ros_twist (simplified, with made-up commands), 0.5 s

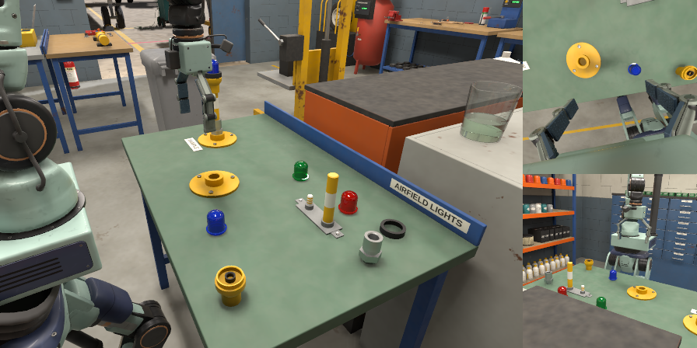R 376 149 1048, 0 0 -100, 0 -100 0, 138. Base. Camera 103 -581 1335, 46 74 -49, 85 -53 0

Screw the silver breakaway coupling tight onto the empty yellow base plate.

twist: {linear: {x: 0.000, y: 0.000, z: 0.000}, angular: {x: 0.00, y: 0.00, z: 0.00}}
gripper: {position: 0.138}
cmd_vel: {linear: {x: 0.074, y: 0.072}, angular: {z: -0.133}}
